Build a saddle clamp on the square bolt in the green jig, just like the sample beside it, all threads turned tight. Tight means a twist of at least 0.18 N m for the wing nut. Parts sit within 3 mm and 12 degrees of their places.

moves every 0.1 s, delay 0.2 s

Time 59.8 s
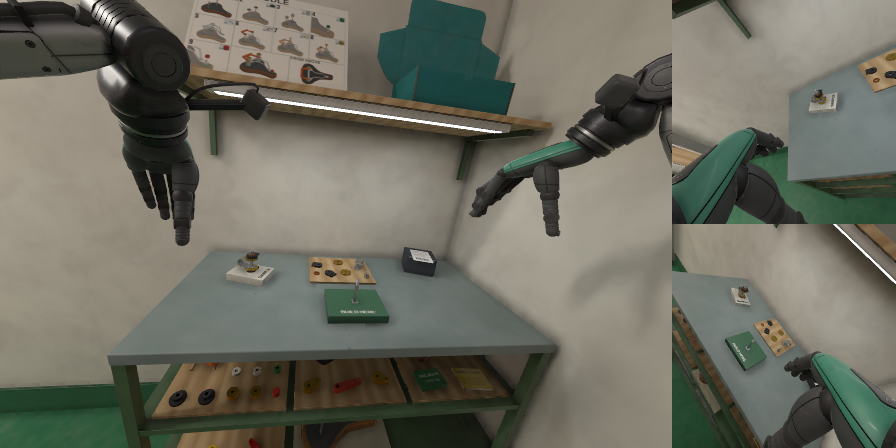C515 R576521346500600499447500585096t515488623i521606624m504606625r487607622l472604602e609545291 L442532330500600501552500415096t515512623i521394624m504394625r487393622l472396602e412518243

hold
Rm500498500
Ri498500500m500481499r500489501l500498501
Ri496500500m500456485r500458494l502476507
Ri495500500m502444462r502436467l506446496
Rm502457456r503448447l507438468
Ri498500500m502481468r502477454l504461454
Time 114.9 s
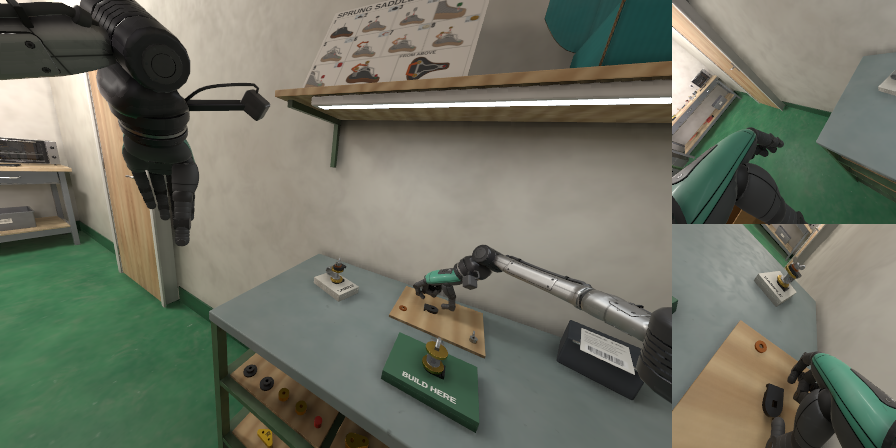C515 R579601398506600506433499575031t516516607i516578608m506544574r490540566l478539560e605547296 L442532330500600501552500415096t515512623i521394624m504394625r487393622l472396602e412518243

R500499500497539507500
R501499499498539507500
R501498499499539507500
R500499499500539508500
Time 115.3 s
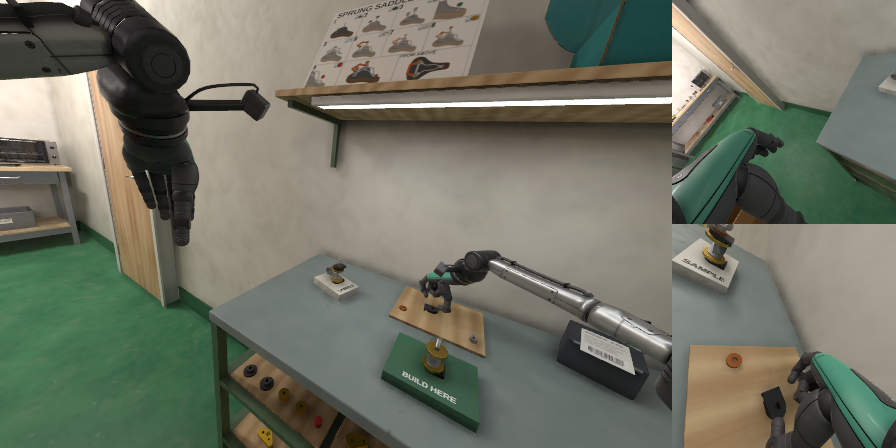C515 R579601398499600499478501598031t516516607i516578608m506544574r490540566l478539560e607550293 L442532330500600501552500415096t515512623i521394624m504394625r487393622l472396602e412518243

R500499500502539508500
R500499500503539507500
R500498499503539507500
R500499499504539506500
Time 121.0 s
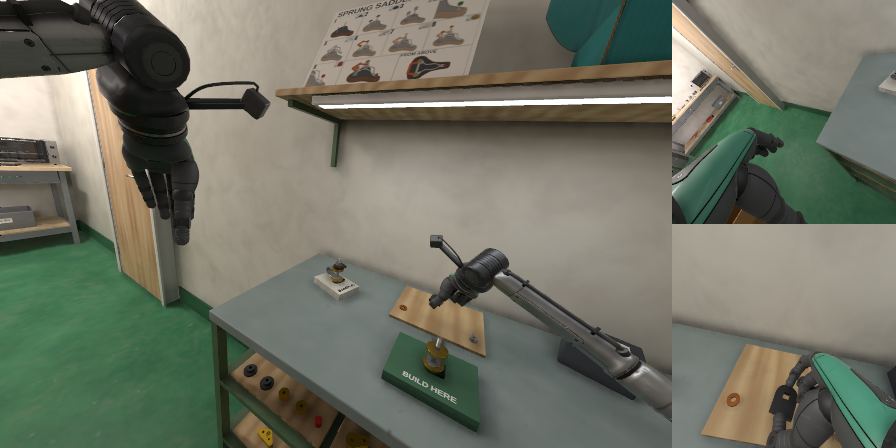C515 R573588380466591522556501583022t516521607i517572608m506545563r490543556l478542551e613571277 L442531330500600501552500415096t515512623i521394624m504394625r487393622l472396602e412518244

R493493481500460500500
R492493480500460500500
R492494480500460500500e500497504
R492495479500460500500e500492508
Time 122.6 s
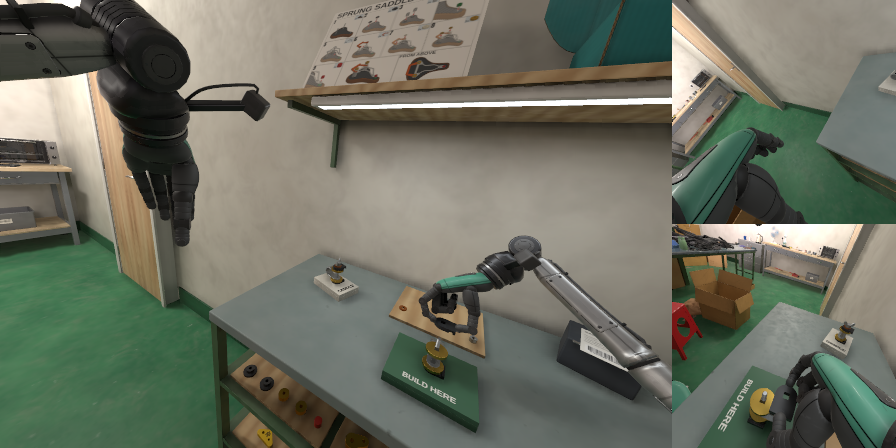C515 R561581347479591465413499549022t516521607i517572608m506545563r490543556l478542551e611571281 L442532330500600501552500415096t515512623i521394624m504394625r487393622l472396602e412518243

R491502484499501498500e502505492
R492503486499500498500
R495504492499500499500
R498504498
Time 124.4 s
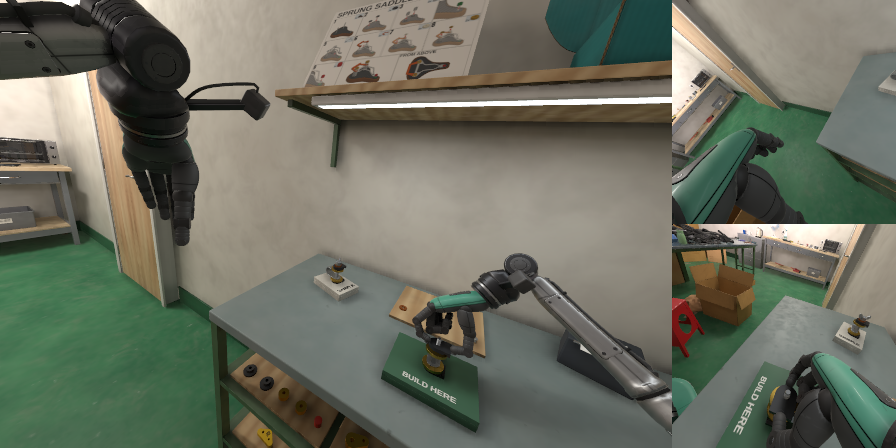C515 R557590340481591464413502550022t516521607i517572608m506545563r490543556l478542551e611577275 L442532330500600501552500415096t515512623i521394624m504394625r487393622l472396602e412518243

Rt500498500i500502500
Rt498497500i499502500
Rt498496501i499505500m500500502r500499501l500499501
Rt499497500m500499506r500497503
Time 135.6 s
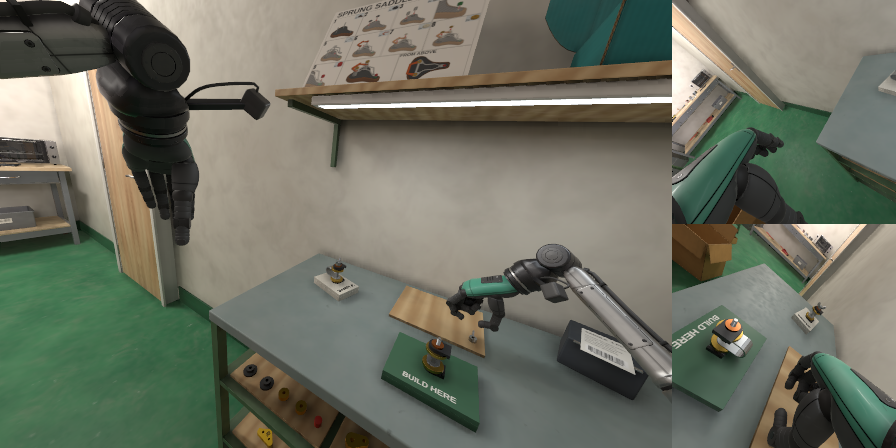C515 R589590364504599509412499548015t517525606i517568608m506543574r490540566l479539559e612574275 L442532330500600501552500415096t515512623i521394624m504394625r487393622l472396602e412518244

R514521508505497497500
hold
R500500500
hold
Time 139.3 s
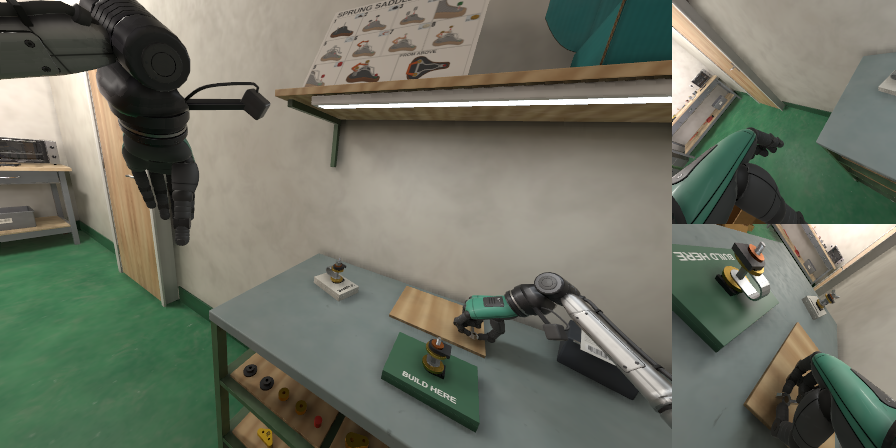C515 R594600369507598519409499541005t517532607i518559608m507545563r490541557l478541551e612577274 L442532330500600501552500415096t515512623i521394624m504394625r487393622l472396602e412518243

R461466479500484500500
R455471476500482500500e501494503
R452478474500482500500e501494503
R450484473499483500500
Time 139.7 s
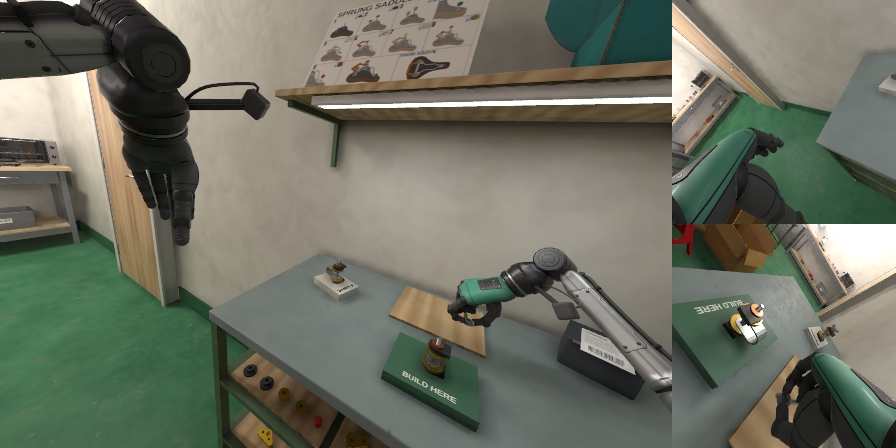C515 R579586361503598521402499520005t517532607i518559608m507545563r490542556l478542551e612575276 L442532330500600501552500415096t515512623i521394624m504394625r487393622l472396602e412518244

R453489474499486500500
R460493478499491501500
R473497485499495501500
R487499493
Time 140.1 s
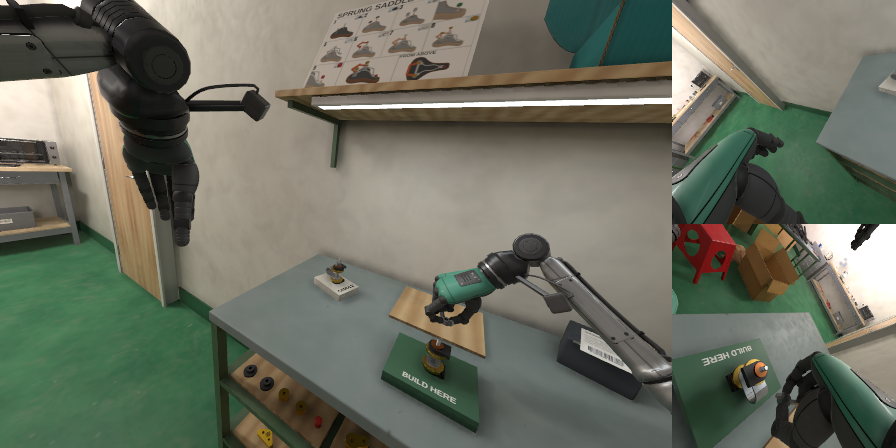C515 R560581350500598521400500500005t517532607i518559608m507545563r490542556l478542551e612574277 L442532330500600501552500415096t515512623i521394624m504394625r487393622l472396602e412518244

hold
hold
hold
hold
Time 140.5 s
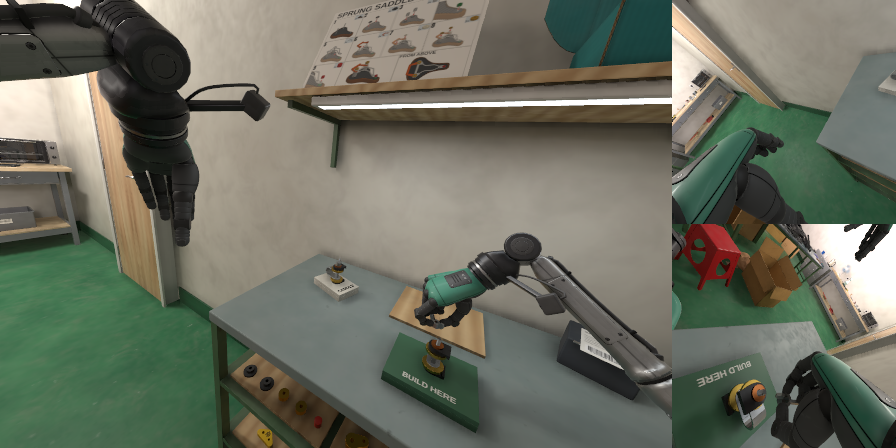C515 R557581348499598520400500498005t517532607i518559608m507545563r490542556l478542551e611574277 L442532330500600501552500415096t515512623i521394624m504394625r487393622l472396602e412518244

R500500494
R500501488500500499500
R501502486500500498500
R501504488500500498500
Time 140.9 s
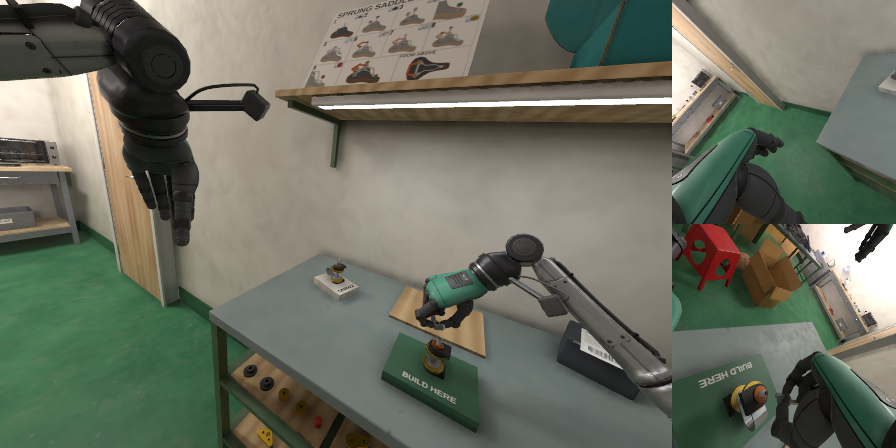C515 R557581346500598521400500498005t517532607i518559608m507545563r490542556l478542551e612576276 L442532330500600501552500415096t515512623i521394624m504394625r487393622l472396602e412518243

R500505492
R499505497
R500505500
R500506500
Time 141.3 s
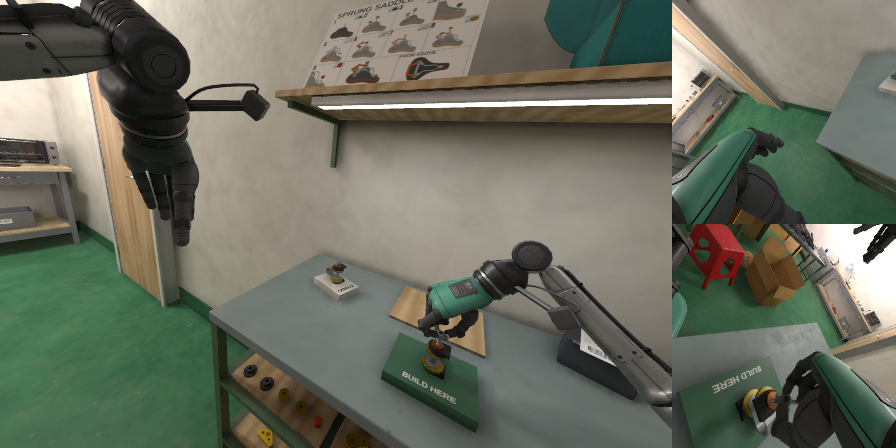C515 R557583342501598521400502498005t517532607i518559608m507545563r490542556l478542551e611578273 L442532330500600501552500415096t515512623i521394624m504394625r487393622l472396602e412518244

hold
hold
R500500500
hold
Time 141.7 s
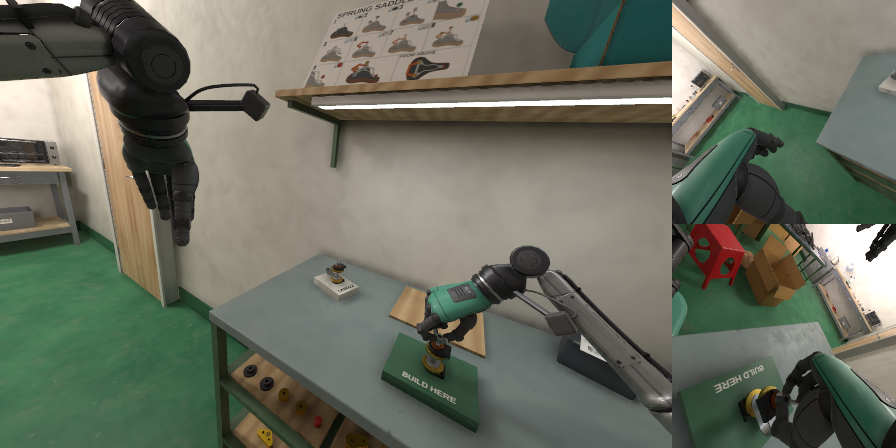C515 R557585342501598521400502498005t517532607i518559608m507545563r490542556l478542551e611579273 L442532330500600501552500415096t515512623i521394624m504394625r487393622l472396602e412518244

R500500500500497500500
R500500499499484500500e502489508
R500500499499469499500
R500501500499459500500
R500501500500459500500
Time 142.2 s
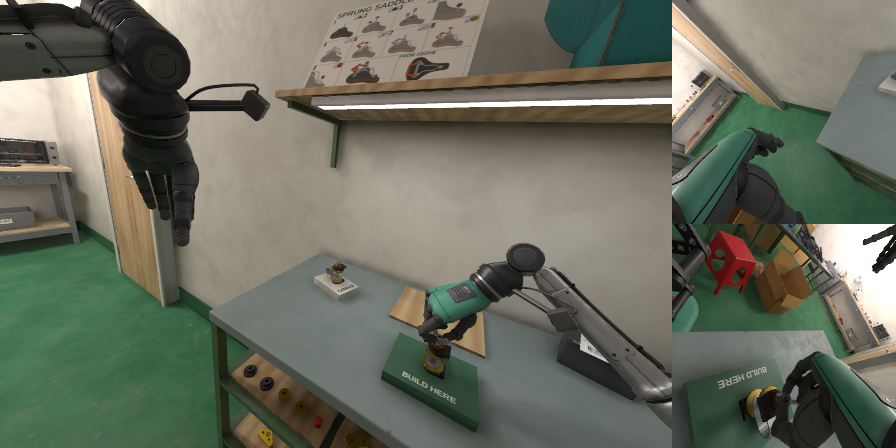C515 R557585342497598520403502475005t517532607i518559608m507545563r490542556l478542551e612575276 L442532330500600501552500415096t515512623i521394624m504394625r487393622l472396602e412518244

R501501500
R500502500500501500500
R500501499500523500500
R500501500500539500500e503523476
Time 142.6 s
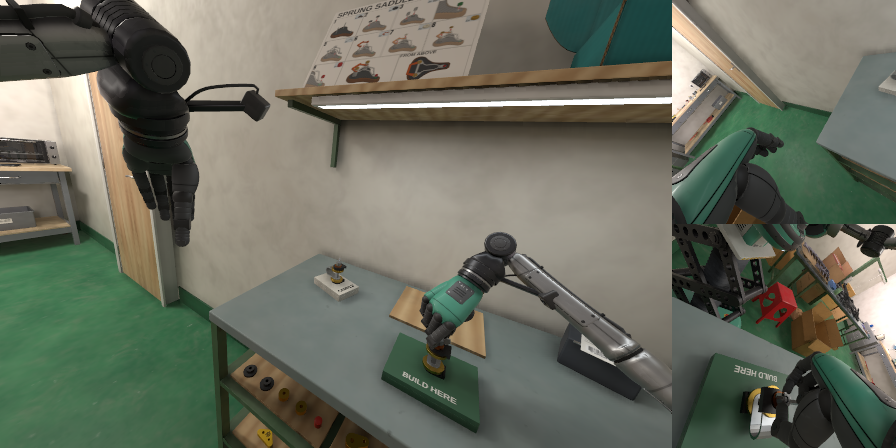C515 R556586342490598517417502445005t517532607i518559608m507545563r490542556l478542551e611569282 L442532330500600501552500415096t515512623i521394624m504394625r487393622l472396602e412518243

R500501500500546500500
R500501500500546500500
R500501500500546500500
R500501500500547500500
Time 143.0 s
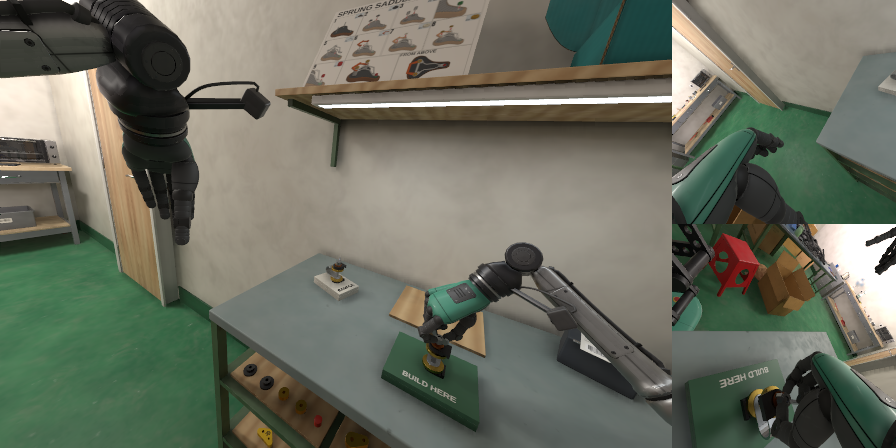C515 R557586342503598519400502503005t517532607i518559608m507545563r490542556l478542551e612578272 L442531330500600501552500415096t515512623i521394624m504394625r487393622l472396602e412518244

R500501500501547500500
R500501500501546500500t505521486i504481488r500501500
R500501500500546500500e504492497
R500501500500547500500
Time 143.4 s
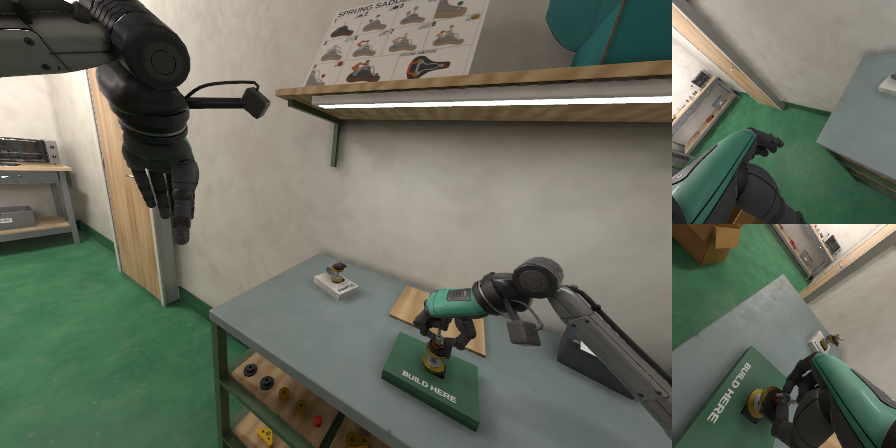C515 R558586342515598513425503566005t517532607i518559608m507545563r490542556l478542551e612582265 L442531330500600501552500415096t515512623i521394624m504394625r487393622l472396602e412518244

R500501500500547499500
R499501500501543499500t504516490i503485491
R499501500501528500500t501506497i501494497
Rt500499500i501500500
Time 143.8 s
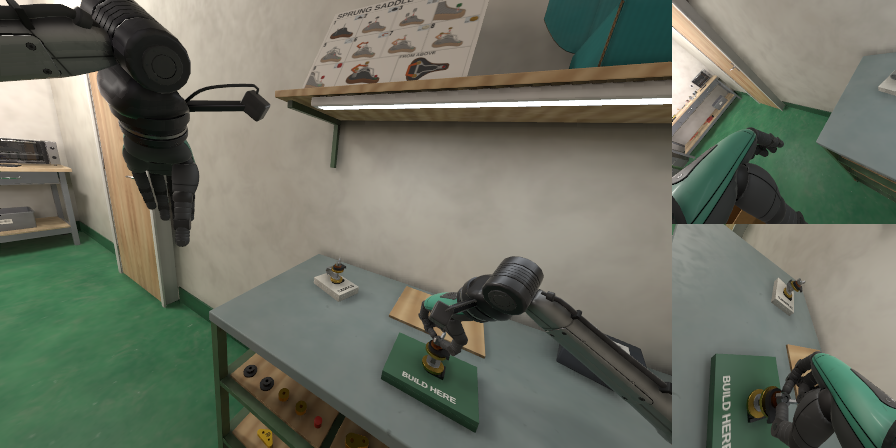C515 R558587342520598501482503598005t517533607i518560608m507545563r490543556l478542551e614575271 L442532330500600501552500415096t515512623i521394624m504394625r487393622l472396602e412518244

Rt500498500i500501500
Rt500497500i500502500
R500500500t500497501i499503500
Rt500496500i500504500
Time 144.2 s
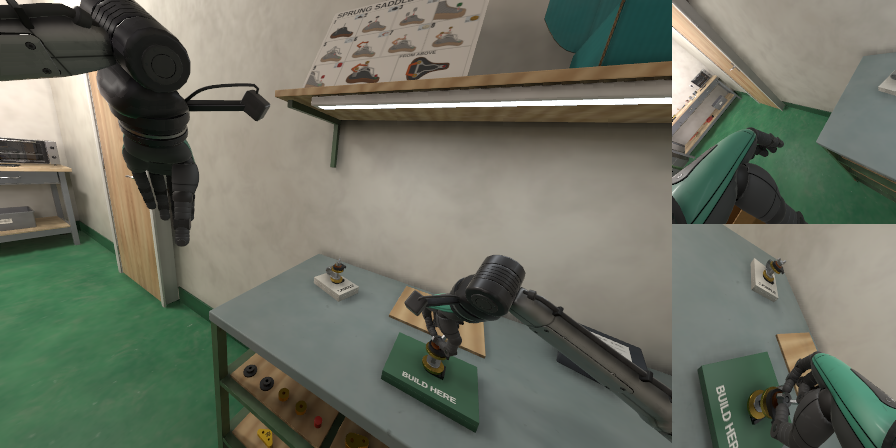C515 R558587342520598499491502600007t517531607i518561608m507545563r490543556l478542551e613574273 L442532330500600501552500415096t515512623i521394624m504394625r487393622l472396602e412518244

Rt500498500i499504500m500500502r500499501l500499501
Rm500499506r500500503l501497503
Rt500501499r500499504l500499504
R500499500500496500500m500500506r500497505l501498504
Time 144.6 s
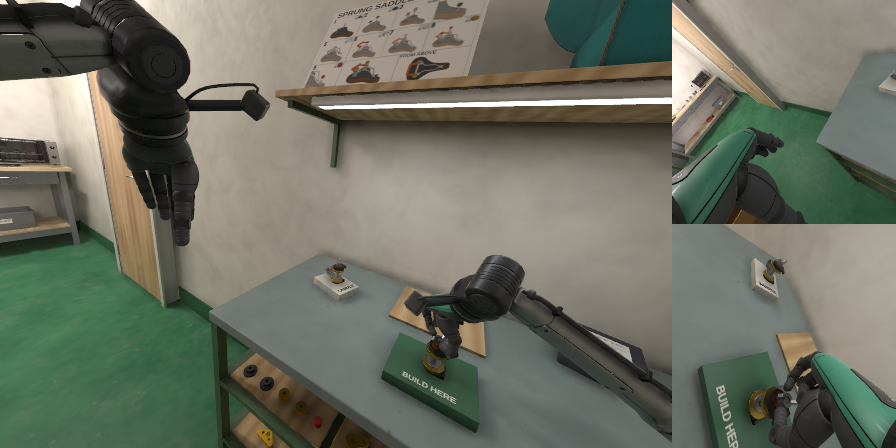C515 R558587342520598499491502600012t517527607i517565608m507544565r490542557l478541552e613573273 L442532330500600501552500415096t515512623i521394624m504394625r487393622l472396602e412518244

R501494500499476501500m500500506r500498506l501499505
R502488500498455503500l500500503
R502487500498445505500r500501503l500500503e497516487
R501489500498443505500r500500502
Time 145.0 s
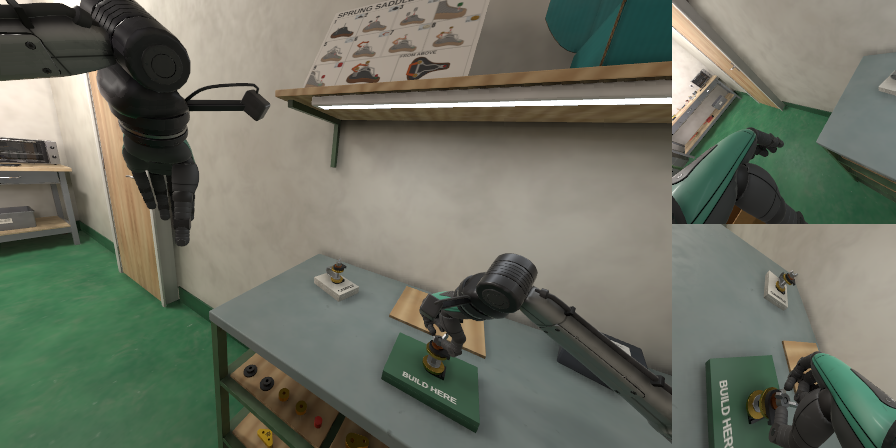C515 R558584342518598504458504591012t517528606i517566608m507543573r490540564l479539557e613578269 L442532330500600501552500415096t515512623i521394624m504394625r487393622l472396602e412518244

R500493501497442504500m500500501
R499496501496442503500l501500501
R499498501495442502500
R499499501495442501500
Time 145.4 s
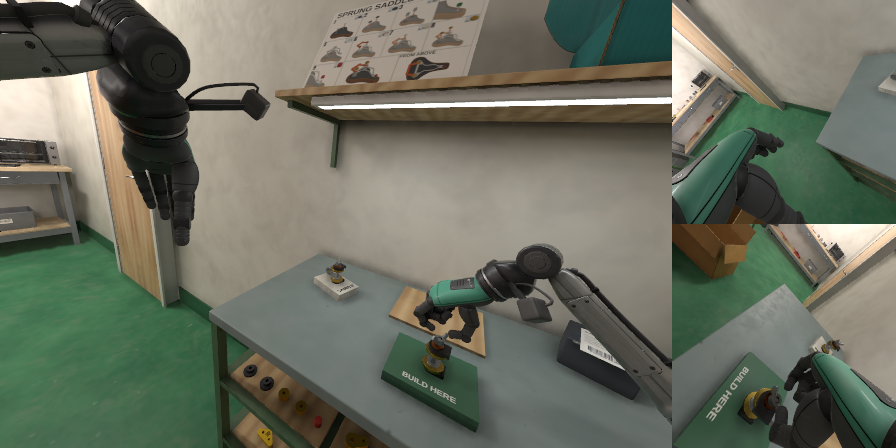C515 R557581342505599509404502527011t517528606i517566608m507543574r490540566l478539559e612577273 L442532330500600501552500415096t515512623i521394624m504394625r487393622l472396602e412518244

R499499500495443500500
R499499500495443499500
R499500499496443498500
R499502499497447498500
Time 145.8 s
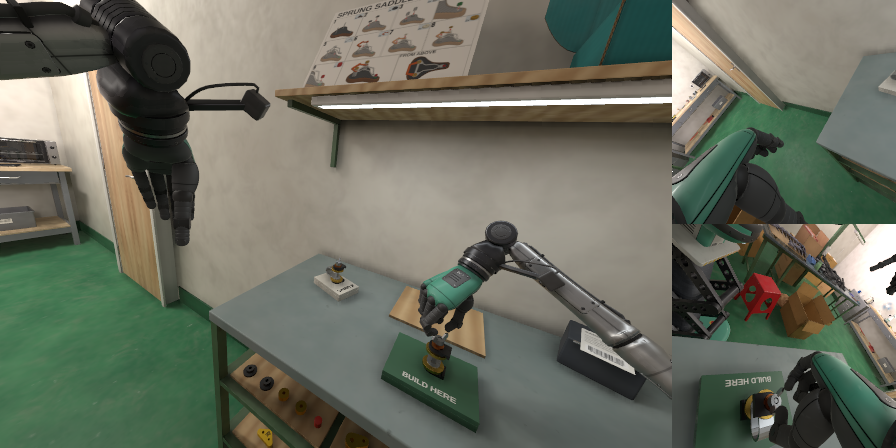C515 R556581342498600503417500444011t517528606i517566608m507543574r490540566l479539559e610559288 L442532330500600501552500415096t515512623i521394624m504394625r487393622l472396602e412518243

R499508499498466499500
R499513500499492500500
R501511500500523500500
R502505500501546500500e517546476
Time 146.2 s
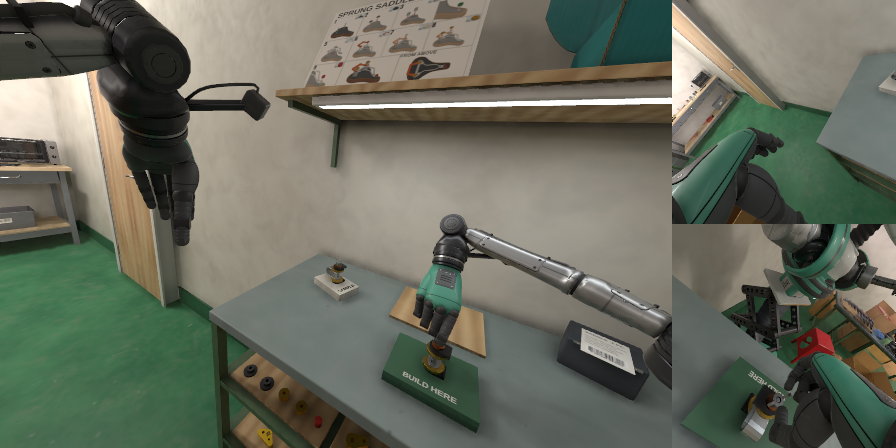C515 R556584342499600499453499412011t517528606i517566608m507543574r490540566l479539559e606544296 L442532330500600501552500415096t515512623i521394624m504394625r487393622l472396602e412518243

R501501500501557500500
R502500500500560500500
R501500500500560500500t501500500e506548463
R501500500500559500500i500499499
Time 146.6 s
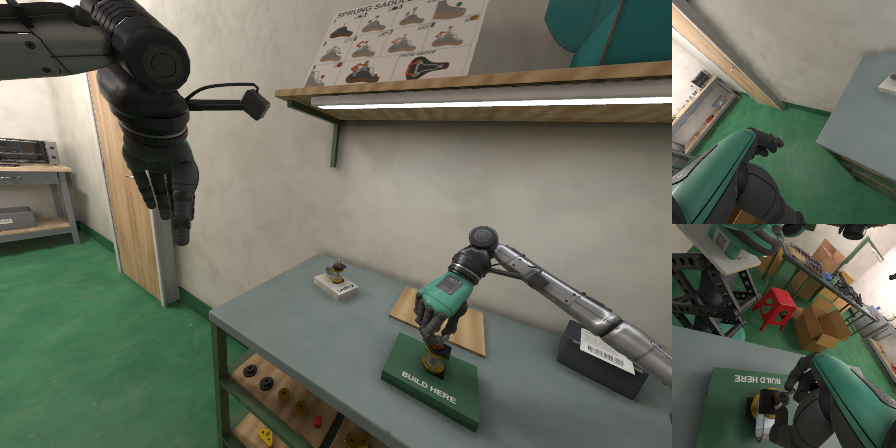C515 R557585342500600500405500469012t517528606i517566608m507543574r490540566l479539559e611566284 L442532330500600501552500415096t515512623i521394624m504394625r487393622l472396602e412518244

R501500499500559500500
R501500499500559500500
R501500499500559500500e502512474
R500499499500559500500
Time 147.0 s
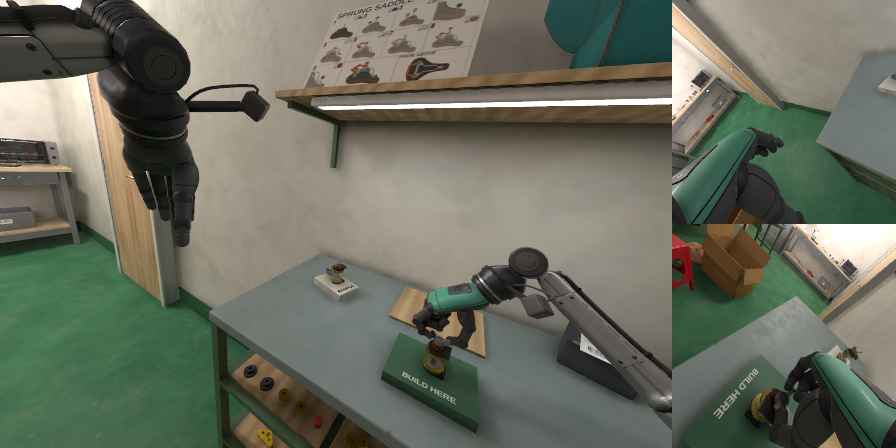C515 R557586342501600499416501554011t517528606i517566607m507543574r490540566l479539559e612580269 L442532330500600501552500415096t515512623i521394624m504394625r487393622l472396602e412518244

R499499498500559500500
R499499499501559499500t501500501
R499500499500559499500
R499500499500556500500e502466536
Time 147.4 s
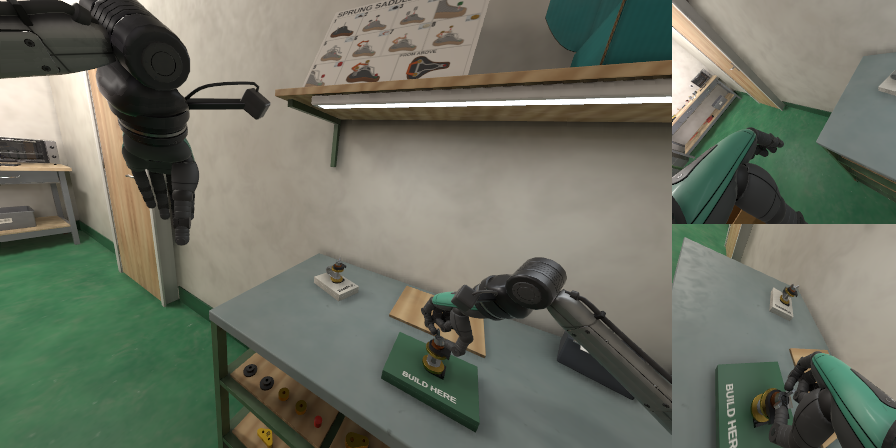C515 R558586341500600499489501599012t517528606i517566607m507543574r490540566l479539559e613578266 L442531330500600501552500415096t515512623i521394624m504394625r487393622l472396602e412518244

R499500499500540499500t502500500
R500500500500523498500
R500500500499515499500i500499500
R500500499499512500500t501501499
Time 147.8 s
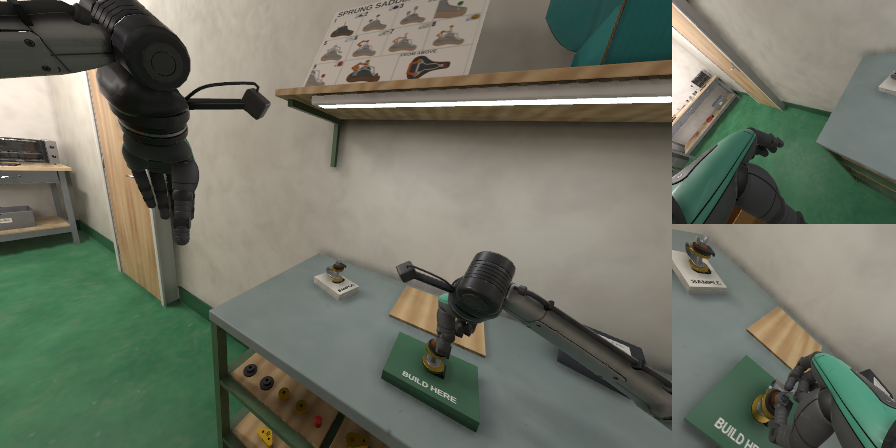C515 R558585341500600500547500588012t518528607i517566607m507543574r490540566l479539559e614568277 L442532330500600501552500415096t515512623i521394624m504394625r487393622l472396602e412518243

R500500499499512500500
R500500500499512499500e499485511
R500499500500512499500i500500501e498479511
R500499500500512500500e501474508
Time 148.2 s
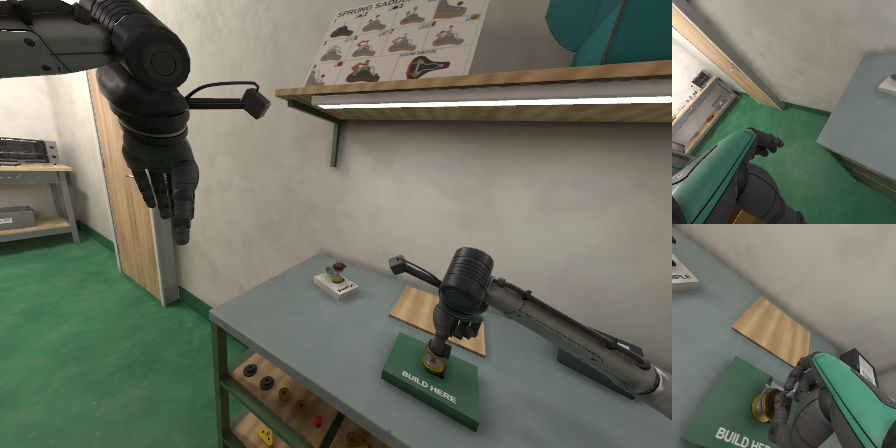C515 R558586341500600499563500578012t518528606i517565608m507543574r490540566l479539559e613563282 L442532330500600501552500415096t515512623i521394624m504394625r487393622l472396602e412518243

R501500500500512500500e500473508
R499500500500510500500e498479509
Rt500501500
R500499500499493500500i500500499
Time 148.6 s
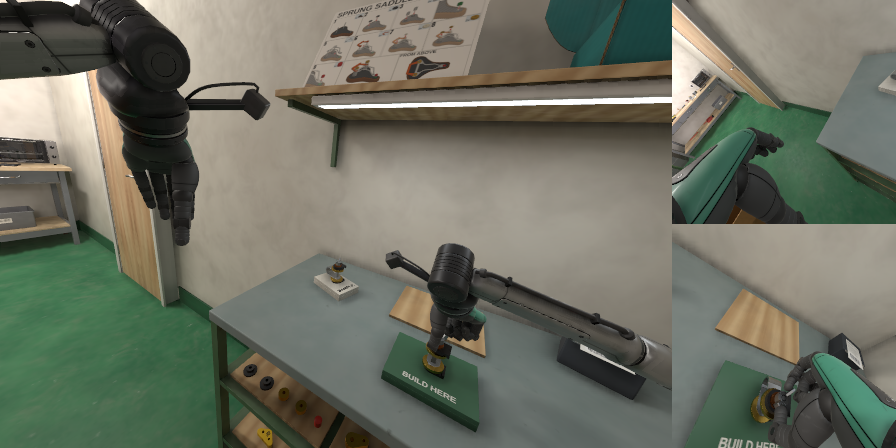C515 R558585341501600500575500566011t518528606i517566608m507543574r490540566l479539559e612552285 L442532330500600501552500415096t515512623i521394624m504394625r487393622l472396602e412518244

R501496500499469500500
R501494500500449500500
R501492500500441500500t500499500
R500492500500440501500
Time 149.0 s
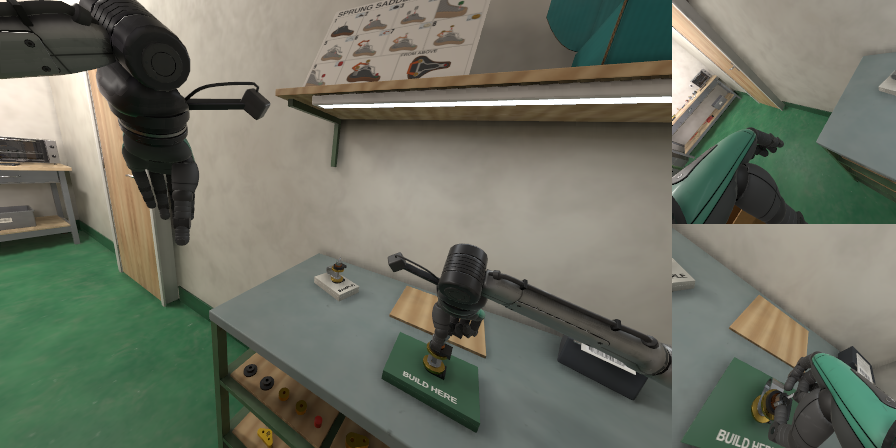C515 R558584341501600498544501590011t518529606i518566608m507543574r490540566l479539559e617558275 L442532330500600501552500415096t515512623i521394624m504394625r487393622l472396602e412518243

R500493501500440501500
R500495502500440501500
R500496502501440501500e499505498
R499498501501440502500
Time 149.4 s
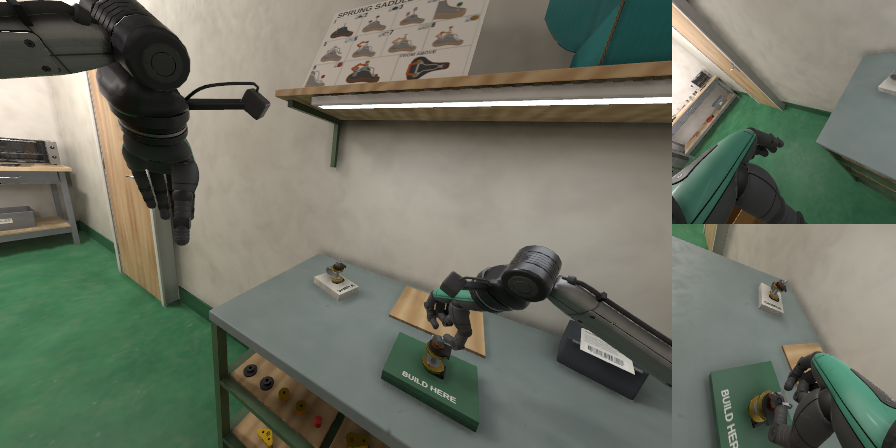C515 R557581342502600498458503591012t518528606i518566608m507543574r490540566l479539559e618567263 L442532330500600501552500415096t515512623i521394624m504394625r487393622l472396602e412518244

R499499501500441501500
R499499501500441501500
R499500500500440501500
R499500500500441500500
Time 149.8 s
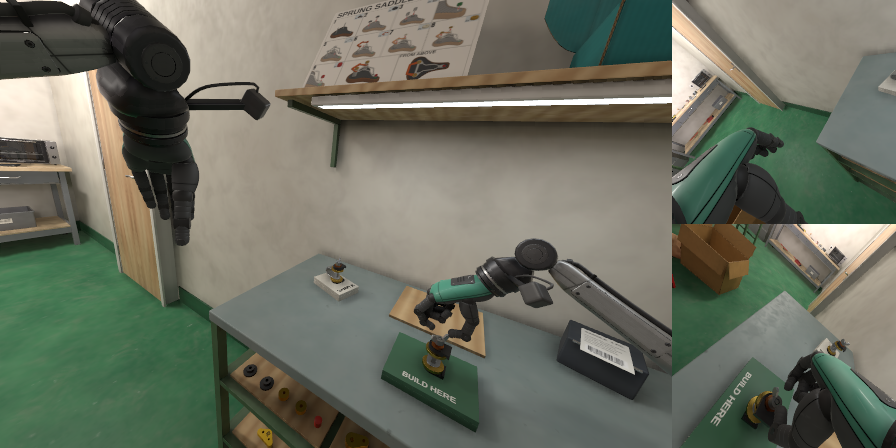C515 R557581342501600499403501525012t518528606i518566608m507543574r490540566l479539559e616564272 L442532330500600501552500415096t515512623i521394624m504394625r487393622l472396602e412518244

R499499500500441500500
R499499500500441500500
R498501499500441500500
R498501499499450500500
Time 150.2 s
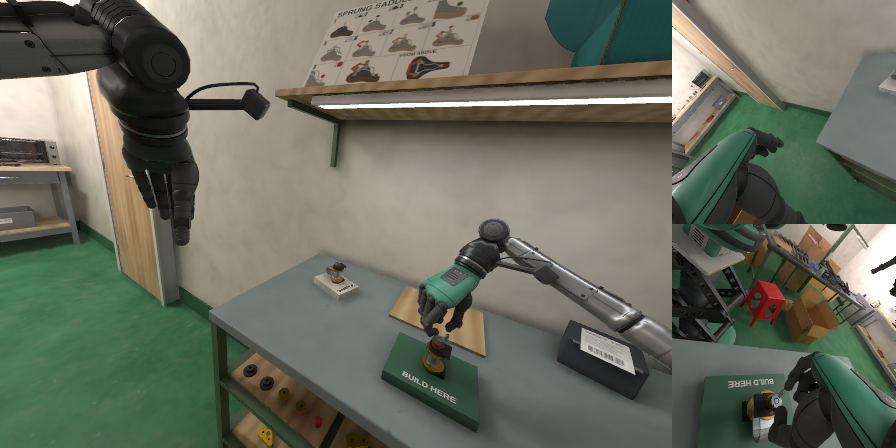C515 R557581342500600500420500440012t518528606i518566608m507543574r490540566l479539559e610552289 L442532330500600501552500415096t515512623i521394624m504394625r487393622l472396602e412518243

R499500500499472500500
hold
hold
hold
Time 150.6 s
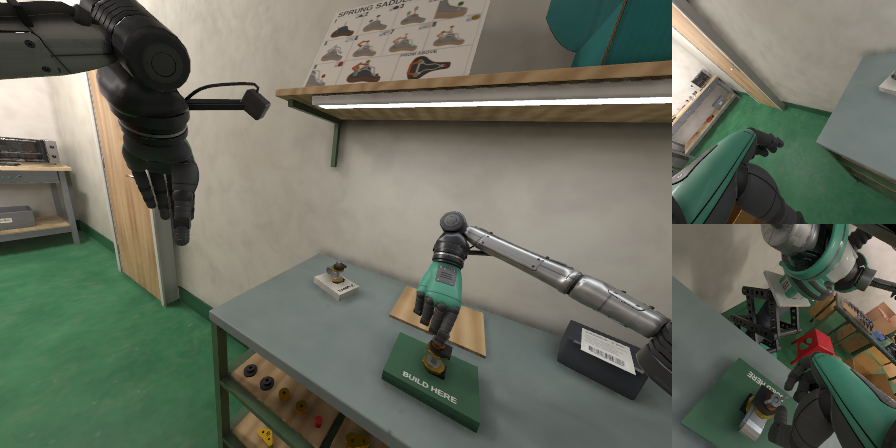C515 R556581342499600499455498411012t518528606i518566608m507543574r490540566l479539559e605545296 L442532330500600501552500415096t515512623i521394624m504394625r487393622l472396602e412518243

hold
R500508499
R501514499501505500500
R501512499501525500500
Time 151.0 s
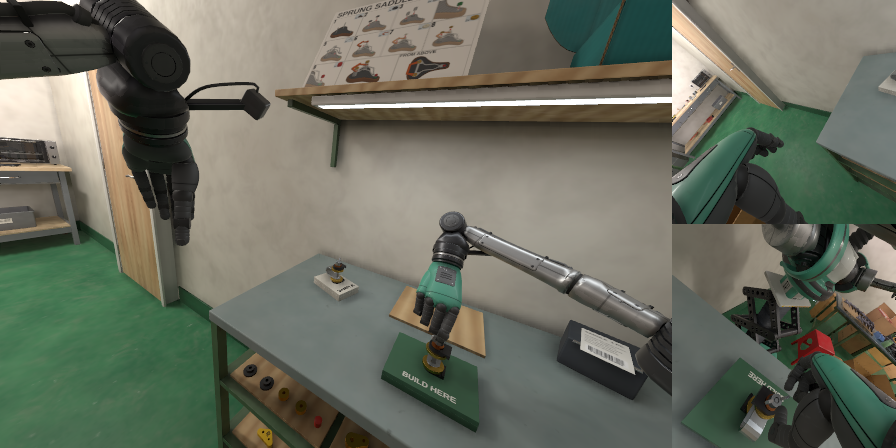C515 R556582342499600499455499411012t518528606i518566608m507543574r490540566l479539559e605545296 L442532330500600501552500415096t515512623i521394624m504394625r487393622l472396602e412518243

R501505500501546500500e521524472
R502501500501557500500e523529461
R502500500501560500500
R501499500500560501500
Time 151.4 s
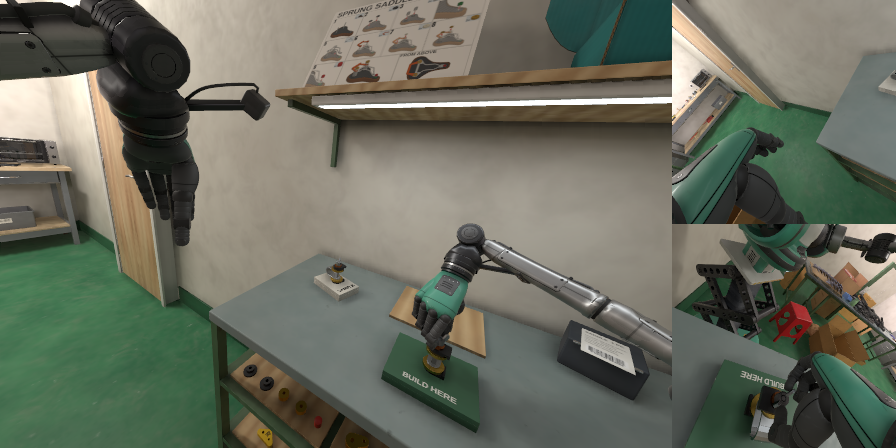C515 R556586342500600500414500449012t517528606i518566608m507543574r490540566l479539559e612554286 L442532330500600501552500415096t515512623i521394624m504394625r487393622l472396602e412518243

R501499500500559501500
R501499499501559501500e509522456
R501499499501559501500t500501500
R501499498501559500500
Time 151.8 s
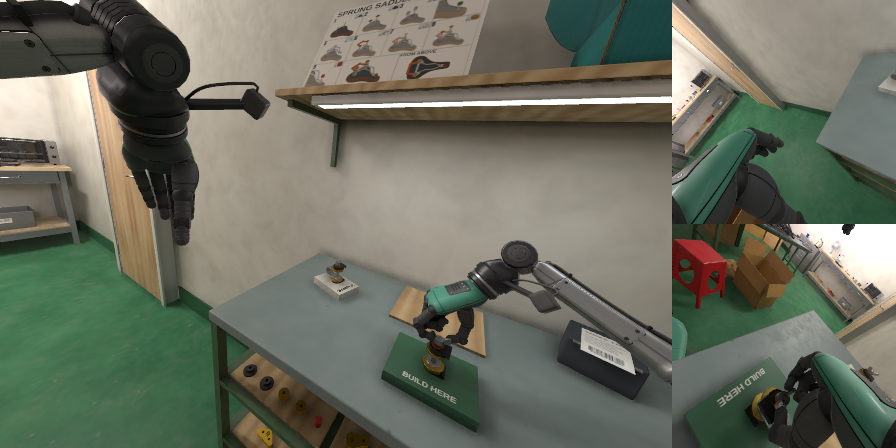C515 R557586342501600499406501535012t517528606i517566608m507543574r490540566l479539559e617566268 L442532330500600501552500415096t515512623i521394624m504394625r487393622l472396602e412518243

R500499498501559500500i500499500
R500499499501560500500e499502499
R500499499500560500500
R499499499500559500500
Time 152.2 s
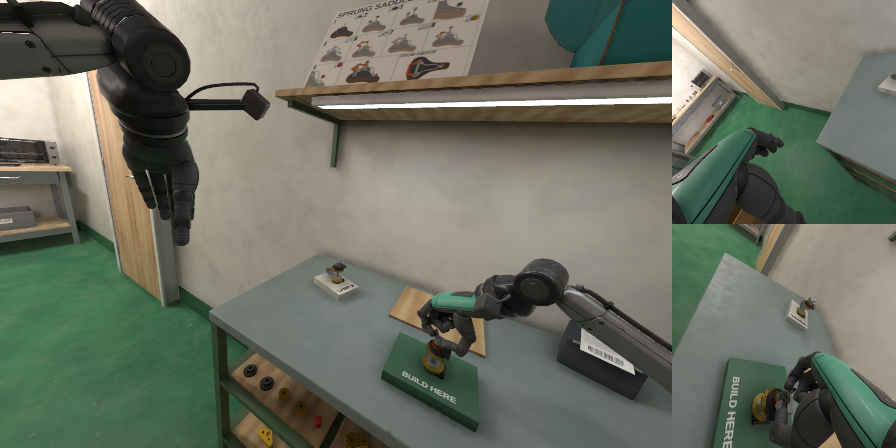C515 R558586341500600499468501595012t517528606i517566608m507543574r490540566l479539559e618569260 L442532330500600501552500415096t515512623i521394624m504394625r487393622l472396602e412518244

R499499499501558500500t501500500
R499499499501549499500
R499499500500539499500
R500498500499534499500t502501500e489473535
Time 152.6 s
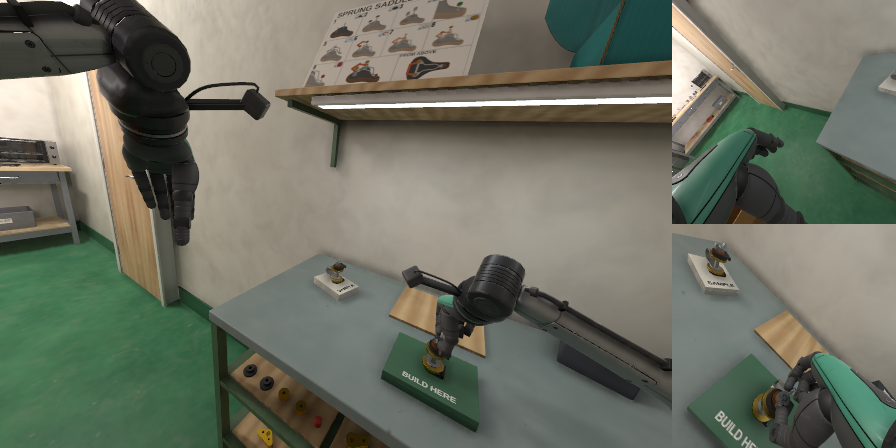C515 R558586341499600500547500588012t517528606i517566608m507543574r490540566l479539559e616561275 L442532330500600501552500415096t515512623i521394624m504394625r487393622l472396602e412518243

R500499499499527499500i500499499
R499500499499514499500i500499499
R500498500499493499500
R501495500499466499500
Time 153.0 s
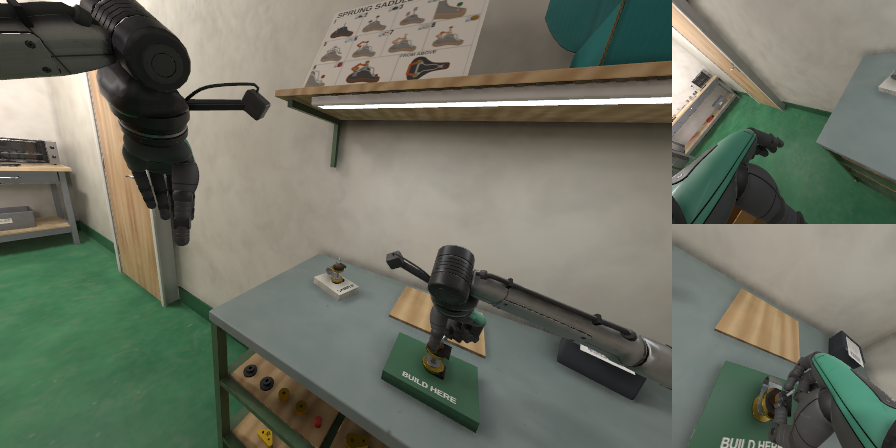C515 R557586341499600500576500565011t518529607i517565608m507543574r490540566l479539559e612553285 L442532330500600501552500415096t515512623i521394624m504394625r487393622l472396602e412518244

R501493500500448499500
R501492500500441500500t499500500i500500501
R501492500500440500500e507526456
R500493501501440500500t499499500
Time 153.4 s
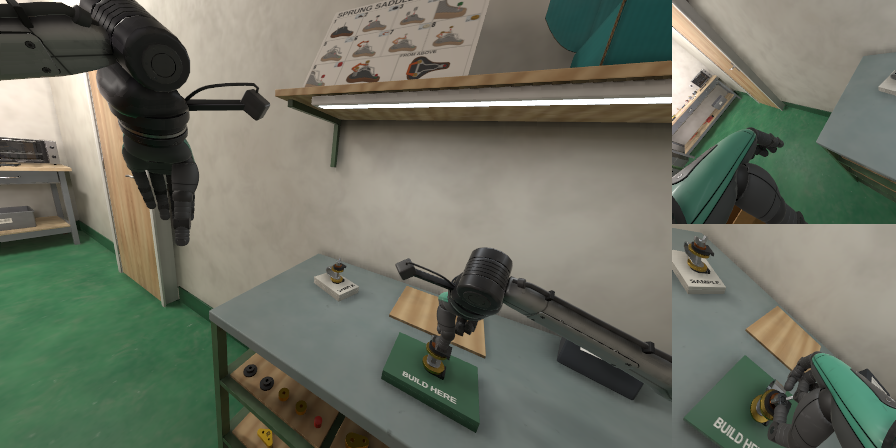C515 R557584341500600499521501598010t518529607i518565607m507543574r490540566l479539559e617564270 L442532330500600501552500415096t515512623i521394624m504394625r487393622l472396602e412518244

R500495502501440500500
R500497502500440501500
R500498501500441501500
R499499501500441501500
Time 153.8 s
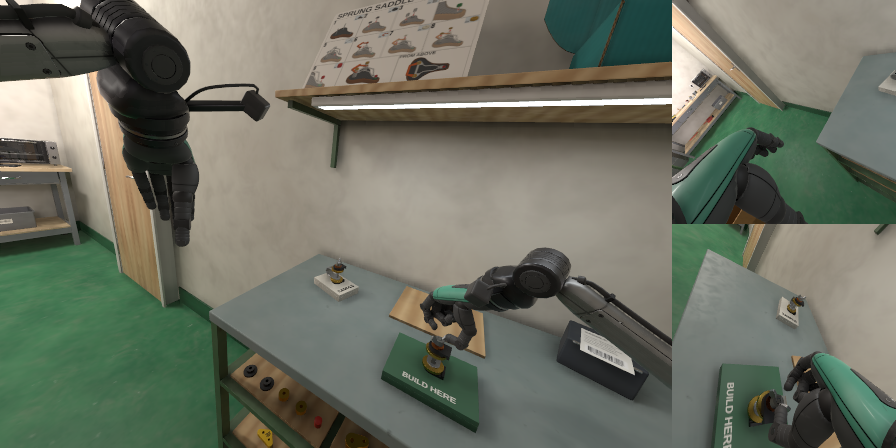C515 R557582342501600499438501578011t518528607i518565608m507543574r490540566l479539559e617570263 L442532330500600501552500415096t515512623i521394624m504394625r487393622l472396602e412518244

R499499501500440500500
R499499501500440500500e494474537
R499499500500441500500
R498500500500441500500
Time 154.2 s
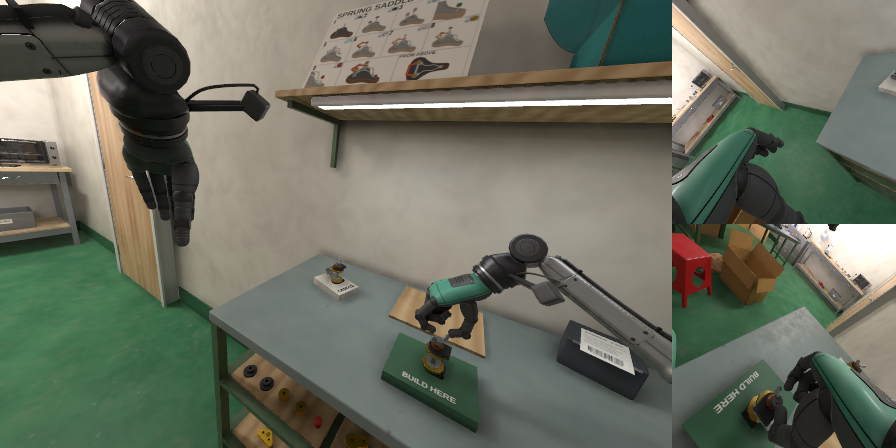C515 R557581342500600500400500501011t518528607i518565608m507543574r490540566l479539559e615563276 L442532330500600501552500415096t515512623i521394624m504394625r487393622l472396602e412518243

R499499500500441500500
R499500499500441500500
R499504499500452500500
R499511499500475500500
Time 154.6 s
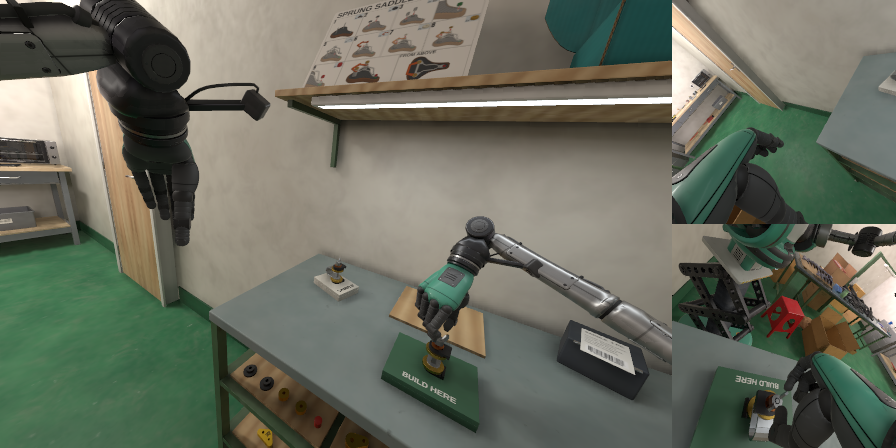C515 R557581342499600500436500423011t518528607i518565608m507543574r490540566l479539559e608549293 L442532330500600501552500415096t515512623i521394624m504394625r487393622l472396602e412518243

R500514500500504500500
R501509500500534500500
R502503500500552500500e521529469
R502500500501558500500
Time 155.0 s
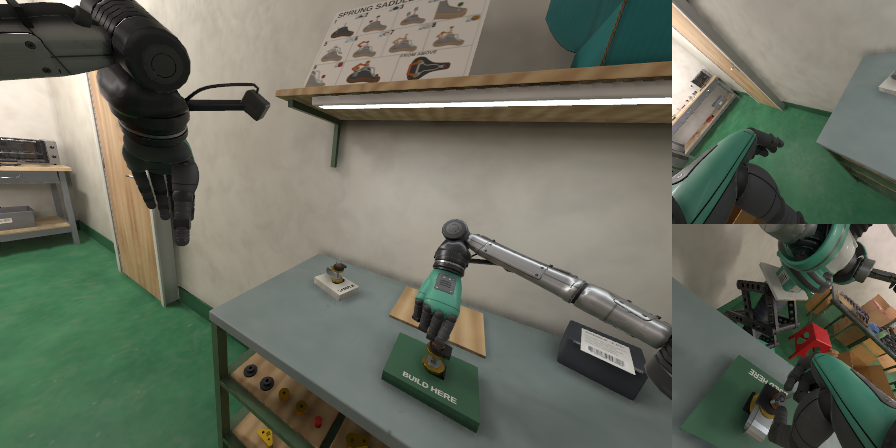C515 R556585342500600500436499423011t518528607i518565608m507543574r490540566l479539559e608550292 L442532330500600501552500415096t515512623i521394624m504394625r487393622l472396602e412518243

R502500500501560500500
R501499500501560501500i500500499e513531457
R501499499500560501500
R501499499501560501500
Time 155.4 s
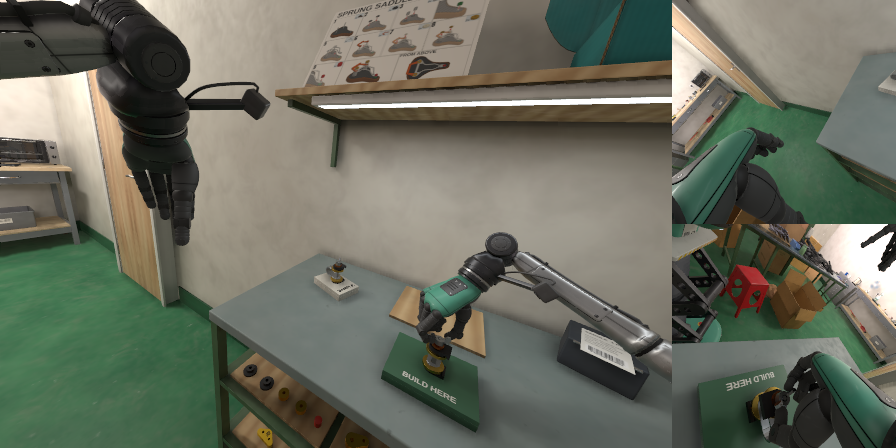C515 R557586342501600500401501489012t517528607i518565608m507543574r490540566l479539559e614560280 L442532330500600501552500415096t515512623i521394624m504394625r487393622l472396602e412518244

R501499499501559501500
R500499499501559500500e504504474
R500499498501559500500
R500499498501559500500
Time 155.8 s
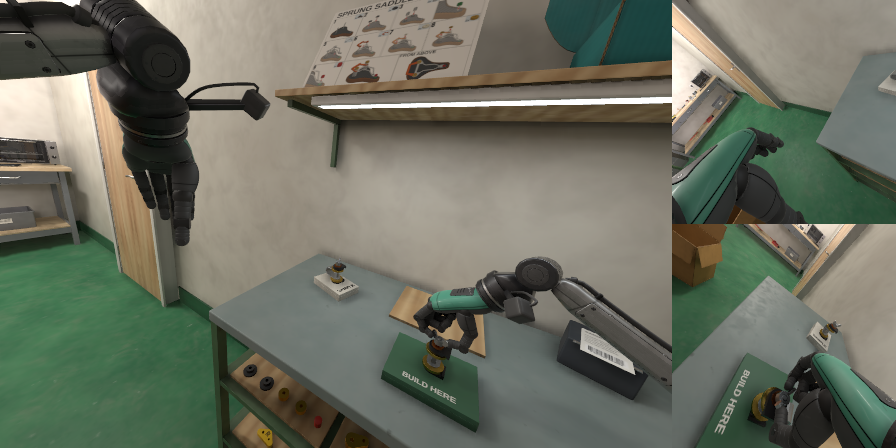C515 R558586342500600499429501570012t517528607i518566608m507543574r490540566l479539559e617570263 L442532330500600501552500415096t515512623i521394624m504394625r487393622l472396602e412518244

R499499499501560500500t501501500
R499499499501560500500e498474537
R499499499500560500500
R499499499500559500500
